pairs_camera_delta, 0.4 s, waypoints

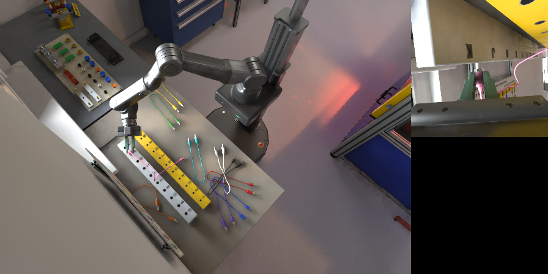R -370 68 1263, 6 100 -6, 100 -5 7, 14. Base. Camera 1302, 5 -40 -92

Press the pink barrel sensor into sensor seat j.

position x=-1 y=+5 z=+14 grip=-14 | base forward=+0 left=+0 turn_left=+0.0
